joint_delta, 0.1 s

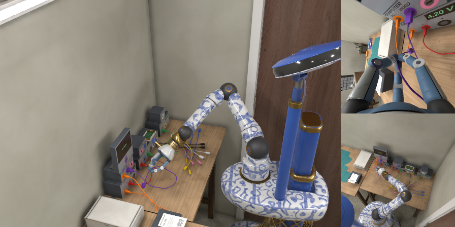R joints 60 55 76 124 42 -5 75, 578 150 987, 58 65 -50, -34 -37 -87, 0, tips 0 -8 148, 7 4 148, -8 5 149. Torso joints 508. Base. Camera 140 1453 2189, 20 -82 -54, -98 -21 -4

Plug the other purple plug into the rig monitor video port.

R501498501500501501501507t500516491i483490488m520488487 B500500500
